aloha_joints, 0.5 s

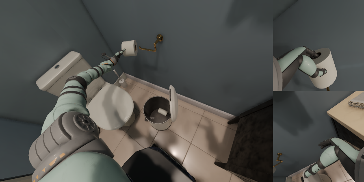R joints 64 74 -24 141 -145 74 -57, 533 -96 858, 21 92 -34, 83 -36 -44, 81, tips 13 -10 103, 18 89 104, 3 90 105. L joints 34 80 -35 51 33 44 154, 644 637 715, 80 -55 25, -60 -66 45, 26, tips 13 -18 104, 18 -58 105, 3 -55 105. Torso joints 45. Camera 279 59 1100, 25 53 -81, 61 -74 -29
[0.595, 1.388, -0.611, 0.887, 0.584, 0.762, 2.696, 0.32, 0.013, -0.018, 0.104, 0.018, -0.058, 0.105, 0.003, -0.055, 0.105, 1.121, 1.292, -0.415, 2.465, -2.538, 1.283, -0.988, 1.00, 0.013, -0.010, 0.103, 0.018, 0.089, 0.104, 0.003, 0.090, 0.105, 0.045]

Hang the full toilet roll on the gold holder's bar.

[0.682, 1.376, -0.677, 0.900, 0.518, 0.757, 2.758, 0.14, 0.015, -0.041, 0.098, 0.017, -0.043, 0.101, 0.003, -0.048, 0.103, 1.120, 1.292, -0.414, 2.466, -2.538, 1.283, -0.988, 1.00, 0.013, -0.010, 0.103, 0.018, 0.089, 0.104, 0.003, 0.090, 0.105, 0.046]
